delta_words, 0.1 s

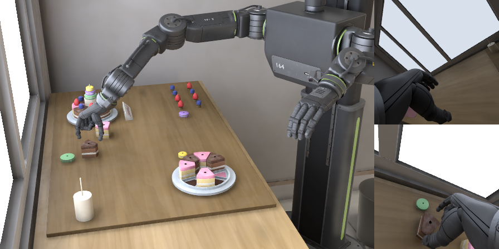R -315 725 1444, -4 98 -17, -97 0 24, 39, tips 12 4 104, 12 74 105, 5 36 62, -8 34 56, -18 33 50. L 252 531 1060, -26 93 -26, 66 37 66, 60, tips 13 -3 105, 17 -76 105, 4 -75 105, -10 -76 102, -23 -77 91. Base. Camera 803, -1 43 90, 100 1 0

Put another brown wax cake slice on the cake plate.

R down 13 near 2 cw 3 open 1t500500500i500500500m500500500r500500500l500500499 L right 0 B500500500
